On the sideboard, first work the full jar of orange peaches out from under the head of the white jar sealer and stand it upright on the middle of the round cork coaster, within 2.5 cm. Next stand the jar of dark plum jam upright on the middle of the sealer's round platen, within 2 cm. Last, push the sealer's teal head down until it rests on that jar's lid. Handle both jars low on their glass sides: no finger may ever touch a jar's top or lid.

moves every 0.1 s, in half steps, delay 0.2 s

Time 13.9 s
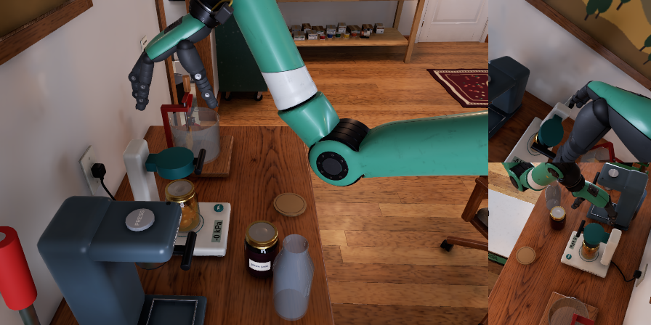C536 R466581412500600500400500503119t521486652i530630654m506630655

hold
R502504502496502500500t500504501i500495501m500495500
R502510506490506500500
R504518512484512500500i500495501m500495500
R506524514478516503500t500504501i500499500m500499500
R506530516472518505500t500507502i500497501m500499500
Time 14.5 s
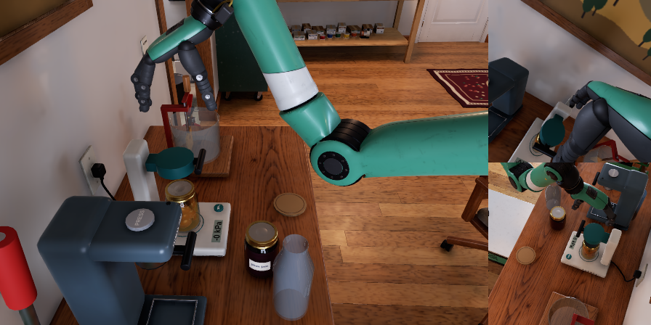C536 R467583413500600495400500506114t521490653i530625655m506626654

R509534518470520505500t500502501i500499500
R508534516472520505500t500504501i500498501m500498500
R510534516472520507500t500506501i500496501m500497500
R511536518472520509500t500509501i500495501m500496500
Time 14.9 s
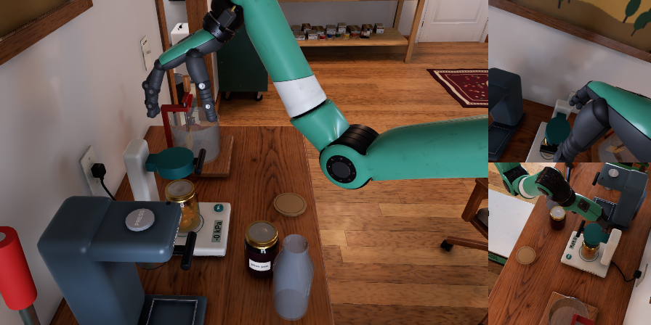C536 R468590416495597475402500521108t521495654i530622655m506625654

R511538518474522509500
R510540516474522509500t500492498i500504498m500501500
R512542516476522511500t500490498
R512544516478524511500
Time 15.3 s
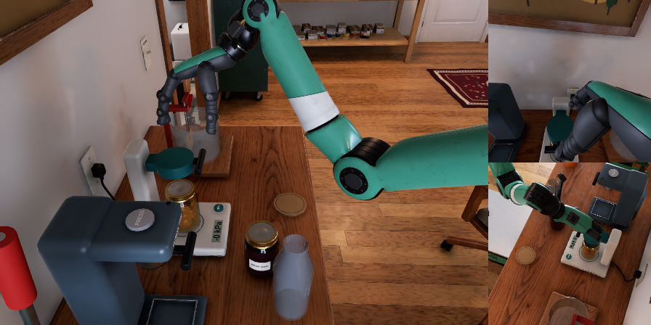C536 R470597419483589457407500536095t522503655i530617656m506621654

R512546514478526511500i500502500
R514550514480528511500
R514552510482528513500
R516556506484528512500
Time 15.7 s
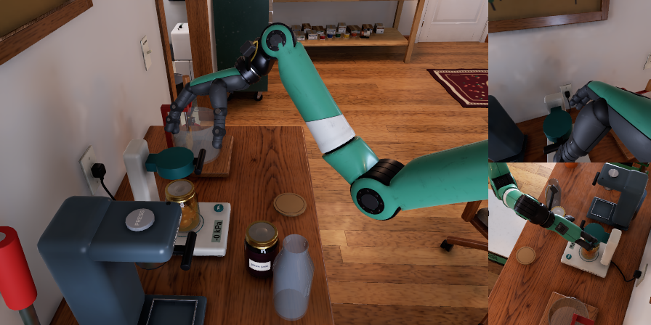C536 R472607422467578448416500554109t521493653i530623655m506623654

R518560503486530512500
R516566498488532510500
R516570492490532510500
R514570490492532510500
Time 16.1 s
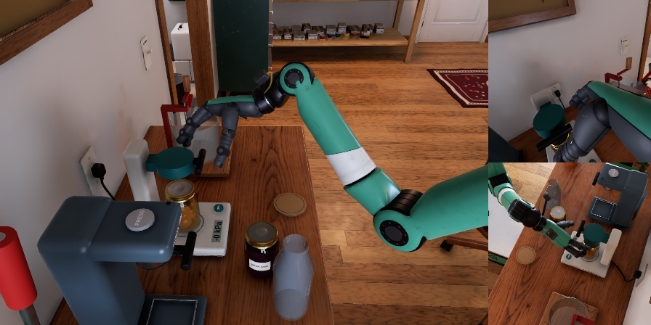C536 R475619423448568449430500571109t521493653i530623655m506623654

R514572488494534508500
R514570486496532508500
R512560488496528508500
R508550490496522506500
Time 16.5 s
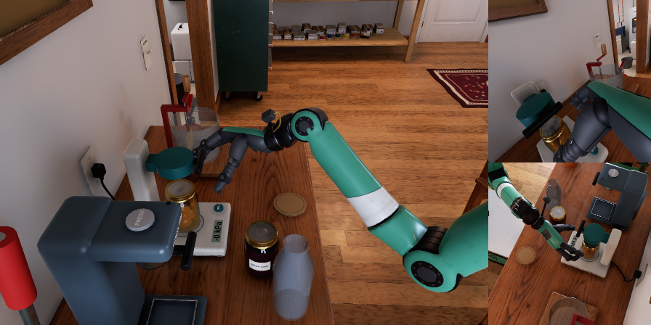C536 R477635421431561461450500587109t521493653i530623655m506623654

R506538492498516504500
R504522494500510502500
R502508498
hold
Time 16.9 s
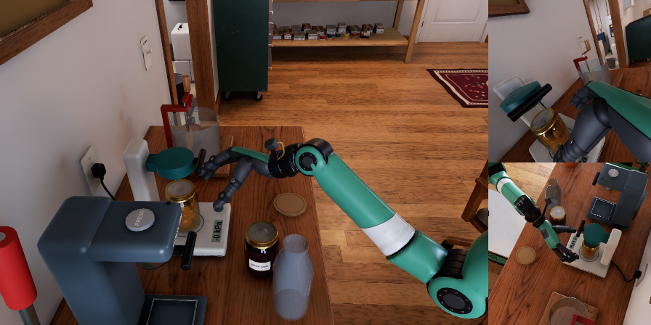C536 R479645420424557470464500593109t521493653i530623655m506623654

hold
R496504498m500499500
R478518493t500505500i500496500m500495500
R456532485
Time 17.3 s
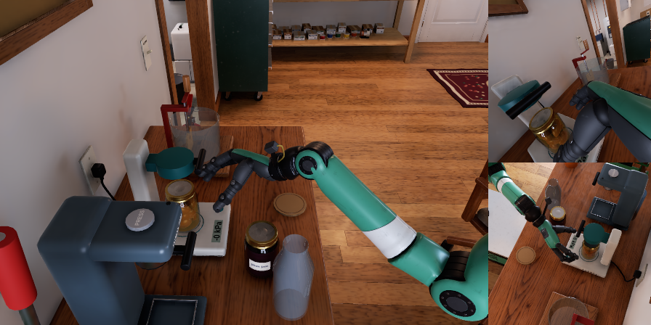C536 R479645420423557471465500594109t521493653i530623655m506623654

R441540480i500496500m500495500
R441544478t500504500i500496500m500495500
R451538481500502500500t500504500i500496500m500495500
R466526487t500504500i500496500m500495500
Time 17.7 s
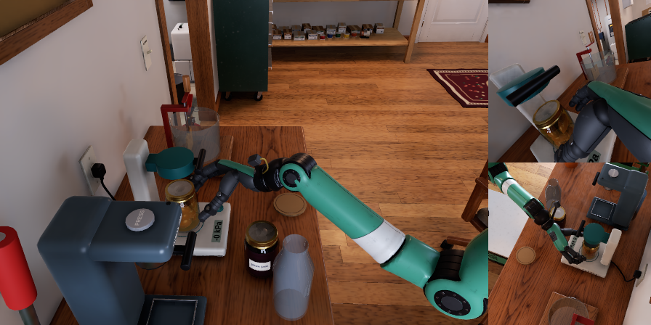C536 R469652416423557471465500594099t522498653i530618655m506617654

R482514493t500504500i500496500m500495500
Rt500504500i500496500m500495500
Ri500496500m500495500
Rt500504500i500496500m500495500
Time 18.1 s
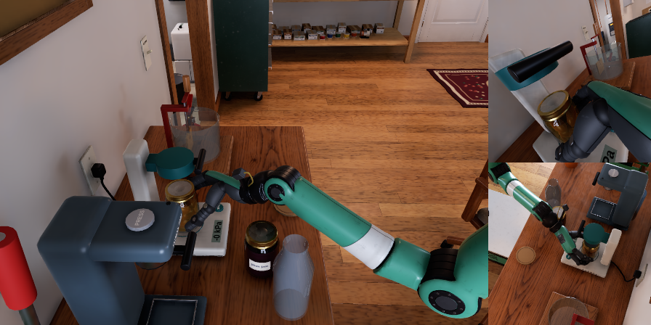C536 R462657414423557472465500594088t522504654i530613655m506611654

Ri500496500m500495500
Rt500504500i500496500m500495500
Rt500504500i500496500m500495500
Ri500496500m500501500
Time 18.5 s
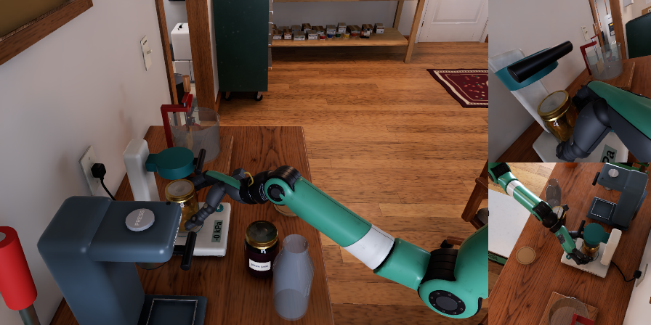C536 R462657414423557472465500594078t522508654i530608655m506605654

Rt500499500i500496500m500501500
Rt500503500i500499500m500498500
Rt500514500i500492500m500494500
Rt501524498i500486499m500491499
Rt501527497i500484498m500491498
Rt501527497i500483498m500489498
R500498500
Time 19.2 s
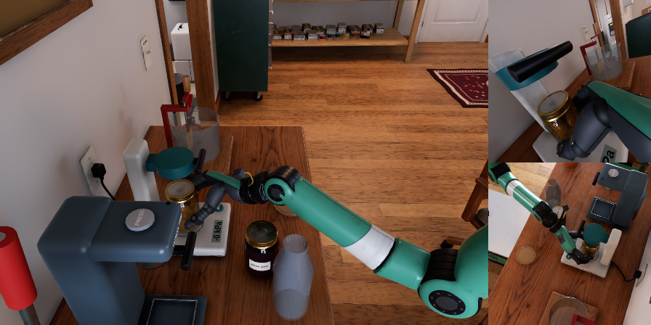C536 R462657414423557472465500594072t522511653i530604655m506603655

R502488500
R508476502
R524466509500502500500
R547466519500504500500
R571474526500506502500t504527497
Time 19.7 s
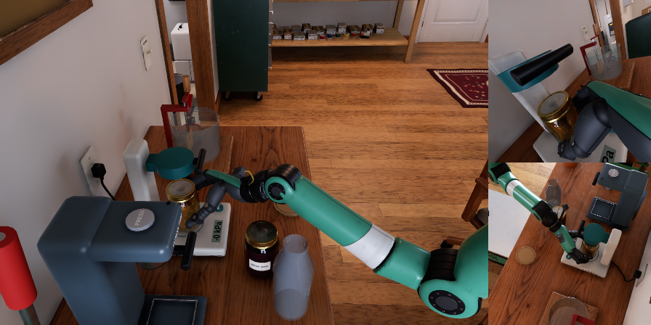C536 R463656414423558472465500594072t520511653i530604654m506603655

R585484530500506502500
R593494533500508500500
R595498535500508500500
R595500535500508500500
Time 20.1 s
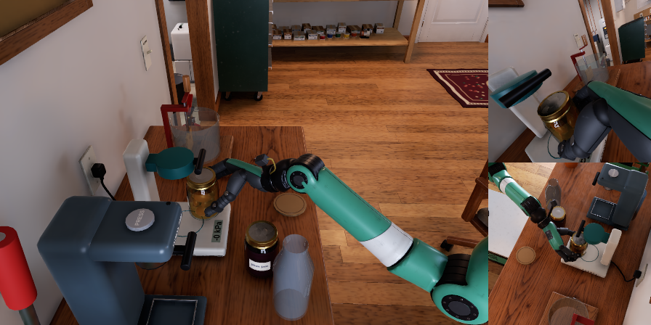C536 R477651419422557475470500595072t520511653i530604654m506603655

R595504533500508500500
R595508533500508500500
R595510535500508500500
R595512535500508500500t505527497
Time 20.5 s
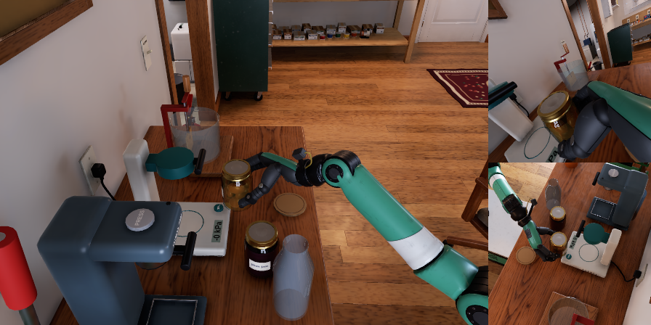C536 R498652427421557480476500597072t520511653i530604654m506603655

R593514533500508500500
R583514530500508500500
R571516526500506500500
R553516519500504500500
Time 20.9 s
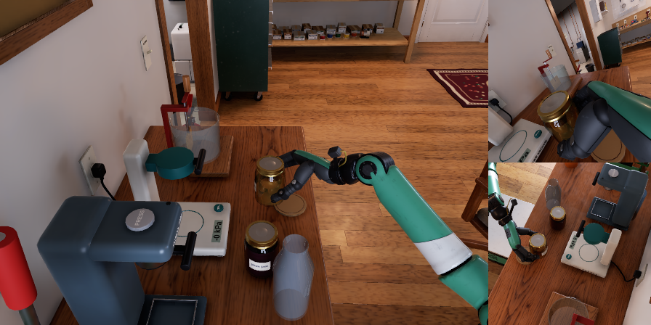C536 R519655435419557485482500598072t521511653i530604654m506603655

R534516511
R516510506
hold
R500498502500502500500
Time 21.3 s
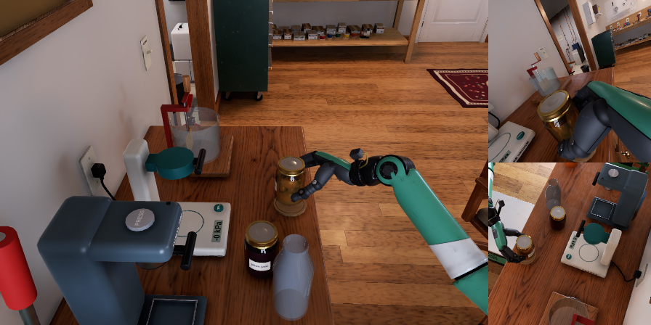C536 R531659439419557488485500599072t521511653i530604654m506603655

hold
hold
R500512500
R500524500
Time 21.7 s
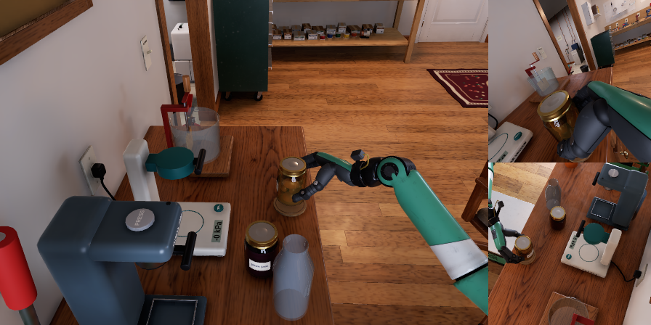C536 R532659439419557488486500599072t521511653i529604654m506603655

R502524498
R502514498
hold
hold
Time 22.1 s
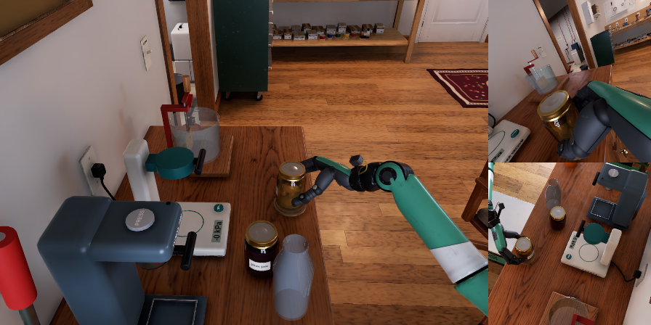C536 R532664439419557488486500599072t522511653i530604654m506603655

R500500500t502520498i500487499m500492498
Rt501507500i500496500m500497500
Rt500499500i500501500m500501500
Rt500499500i500502500m500502500
Rt500499500i500502500m500502500
Rt500498500i500502500m500502500
Rt500495500i500505500m500507500
hold
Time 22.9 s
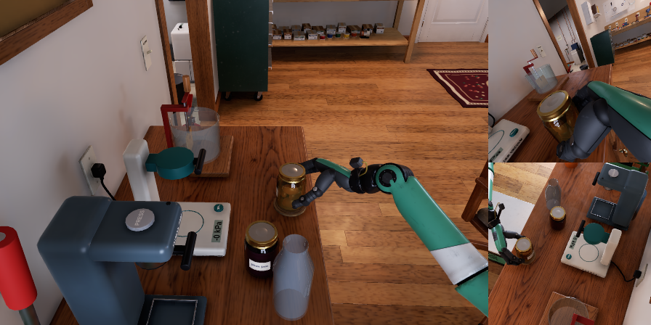C536 R532664439419557488486500599077t522508653i530606654m506605655

Rt500498500
R502498500t500499500i500503500m500503500
R514494504t500494500i500508500m500507500
R528484507500498500500t500488500i500512500m500512500
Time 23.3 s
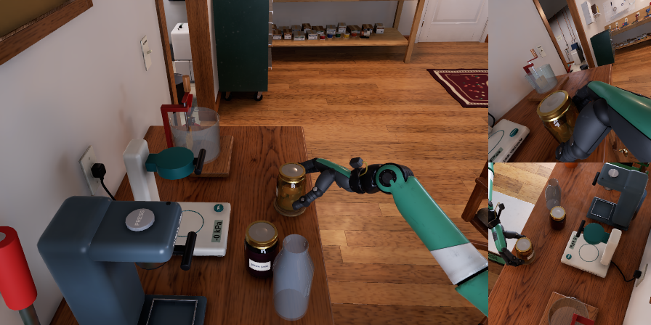C536 R532664439419557488486500599086t522504653i530611655m506611654

R536464511500492498500t500489500i500509501m500512500
R536440513500486498500t500493500i500505501
R526420517500482500500t500497500i500503500
R512408516500478500500
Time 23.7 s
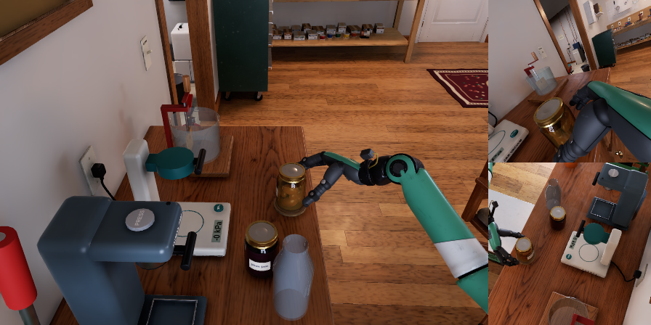C536 R538658441420558485482500598111t522492653i530624655m506624655

R498410508500474498500
R486418498500472498500
R475436483500472500500
R467456465500470500500
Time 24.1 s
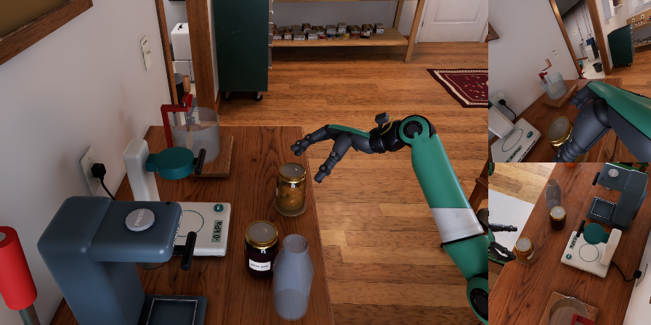C536 R540640442424558472465500594115t522490653i530626655m506625655

R460476445500468500500
R456492433498466502500
R454504425498466502500
R456512423500466502500
